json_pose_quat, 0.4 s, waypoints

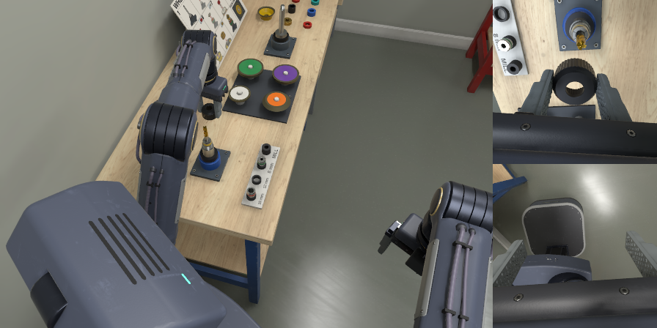R 401 -194 327, 0 0 -100, 0 -100 0, 110. L 466 454 228, 0 0 -100, -34 94 0, 45. Base. Camera 15 -172 1030, 40 42 -81, 71 -71 -3
{"right": {"position": [0.401, -0.194, 0.327], "rotation": [0.000, 1.000, -0.001, -0.001], "gripper": 0.110}, "left": {"position": [0.466, 0.454, 0.228], "rotation": [0.002, -0.175, 0.985, -0.002], "gripper": 0.045}, "base": [0.000, 0.000, 0.000]}

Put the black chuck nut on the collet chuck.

{"right": {"position": [0.401, -0.195, 0.327], "rotation": [0.000, 1.000, -0.001, 0.000]}, "left": {"position": [0.438, 0.449, 0.206], "rotation": [0.001, -0.289, 0.957, -0.003], "gripper": 0.035}}
